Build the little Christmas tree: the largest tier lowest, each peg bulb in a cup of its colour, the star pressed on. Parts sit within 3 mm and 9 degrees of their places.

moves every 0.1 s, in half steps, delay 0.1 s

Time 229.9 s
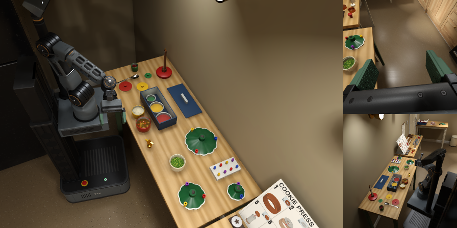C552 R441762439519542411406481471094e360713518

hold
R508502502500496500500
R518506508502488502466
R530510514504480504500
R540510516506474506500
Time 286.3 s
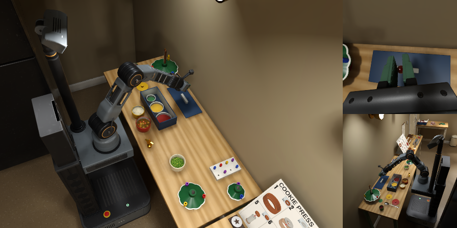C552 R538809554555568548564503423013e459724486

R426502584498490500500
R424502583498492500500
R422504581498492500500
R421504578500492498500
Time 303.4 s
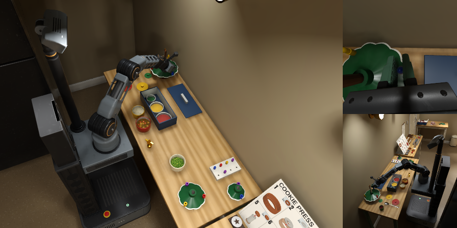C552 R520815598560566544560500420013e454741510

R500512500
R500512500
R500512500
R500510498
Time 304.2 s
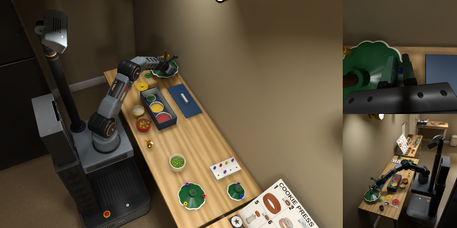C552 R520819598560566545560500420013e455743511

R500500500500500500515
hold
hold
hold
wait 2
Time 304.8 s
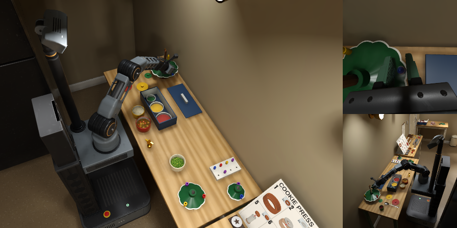C552 R520819598560566545560500420028e455743511

hold
hold
R497480495
R494460488
R494448474500498500500
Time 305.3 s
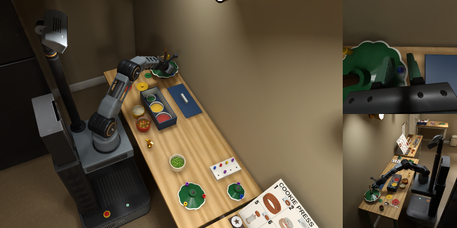C552 R520816597560566545560500420028e454742511

R496452456498498500532
R505464433496496501500
R515478417494496501500
R528496406494494501500
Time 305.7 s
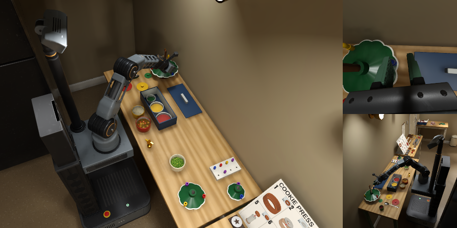C552 R520807586559567545561499421034e452733503

R537506400494494501500
R542510397495496503500
R544510395495496503500
R542512395495498503500
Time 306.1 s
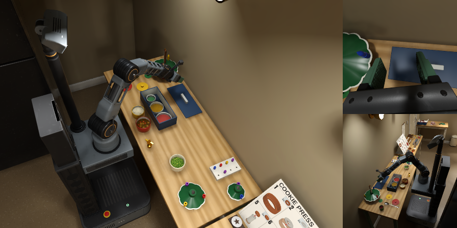C552 R527808566557569544564496423060e454725492

R542512397495500503500
R540510396
R538510394499502504500
R537510393499504504500
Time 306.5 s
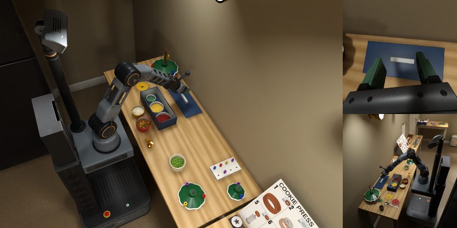C552 R536810544555571543565495424060e457722483

R537510393
R534510395500506502500
R533510393500506502500
R531508392500508502500
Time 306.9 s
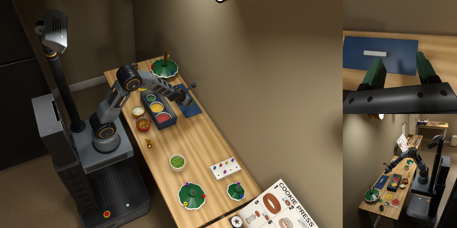C552 R543812522555572541562497422060e459720474

R529508392502508502500
R527508391502508502500
R525508391502508502500
R521508390502510500500
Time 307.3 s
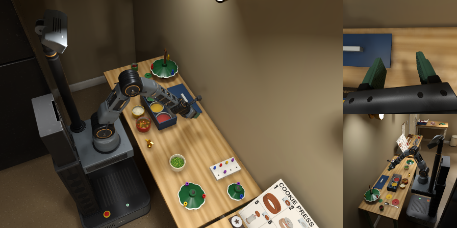C552 R549814499556573539558498419060e462719465

R519508389504510501500
R517508389502508500500
R515506389502508500500
R511506390502510498500
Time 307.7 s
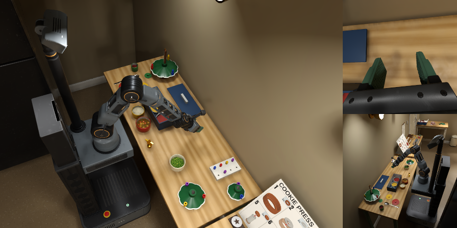C552 R553816476558572537553500415060e464719457

R507506389504510499500
R505508388504510499500
R503508388502508498500
R499508389503508497500
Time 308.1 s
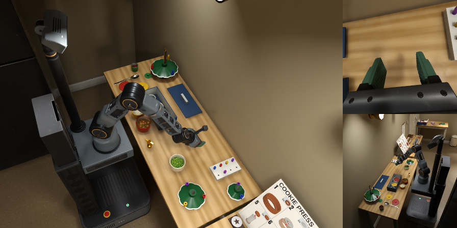C552 R554817453561571535547503412060e465721447

R496506390503508497500
R493508388503508497500
R490508389503506495500
R488508391503506495500
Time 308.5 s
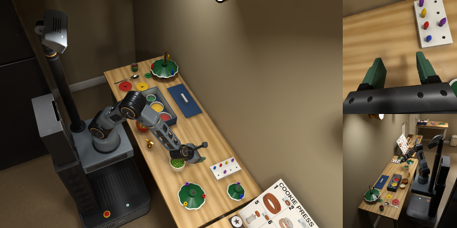C552 R553819429565568533543503410060e466723437

R488508391501504494500
R486508390501502494500
R484508390502502492500
R481508393500502492500
